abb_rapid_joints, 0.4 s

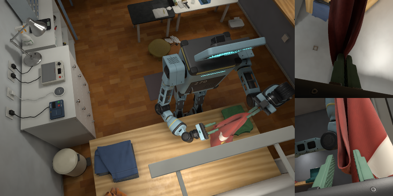R joints 26 17 -20 95 139 -64 -85, 417 -62 1132, -1 86 51, 100 1 1, 36. L joints 90 -5 -8 88 65 -115 172, 464 11 1416, 22 -79 -58, 96 26 1, 3. Torso joints 516. Base. Camera 705 -596 2414, -42 10 -90, 24 97 -1
T_ROB_R: MoveAbsJ [26.4,17.0,-19.6,95.5,138.9,-64.1,-85.4], vmax, fine, tool0;
T_ROB_R: g_MoveTo 35.6;
T_ROB_L: MoveAbsJ [89.8,-5.1,-7.5,87.6,65.0,-115.0,171.5], vmax, fine, tool0;
T_ROB_L: g_MoveTo 2.5;
Set_torso [516.3];
Set_base [0.0,0.0,0.0];

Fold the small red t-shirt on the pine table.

T_ROB_R: g_MoveTo 0.0;
T_ROB_L: MoveAbsJ [89.8,-5.1,-7.5,87.6,65.0,-114.9,171.6], vmax, fine, tool0;
T_ROB_L: g_MoveTo 0.0;
Set_base [0.1,-0.1,0.0];
